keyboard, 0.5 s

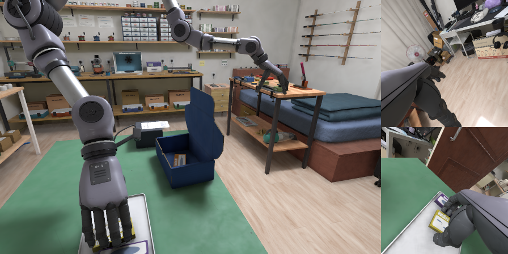R -140 333 319, 1 100 1, 40 0 -92, 52, tips 15 13 125, 24 80 125, 5 81 125, -14 81 122, -35 81 109. L 373 196 960, 0 100 0, -98 0 22, 96, tips 15 12 123, 26 -105 124, 5 -106 125, -16 -106 122, -40 -102 103. Base. Camera 358, 0 36 93, 100 0 0

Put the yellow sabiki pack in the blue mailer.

R> f6 x2 thumb 0 2 0 index 0 -3 0 middle 0 -2 0 ring 0 -1 0 little 0 -1 0
